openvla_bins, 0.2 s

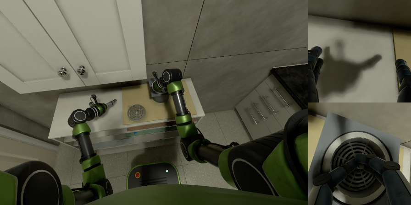R 41 -109 862, 6 -8 99, 84 -53 -9, 0, tips 0 -10 145, 12 1 144, -12 13 147. L -330 3 841, -16 -28 95, 98 -18 11, 126, tips 0 75 145, 12 -74 147, -12 -74 147. Camera 1605, 0 -51 -86

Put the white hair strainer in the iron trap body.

127 128 127 128 128 128 11 128 126 128 128 130 128 128 130 128 128 128 128 128 128 128 255 128 128 128 128 128 128 128 128 128
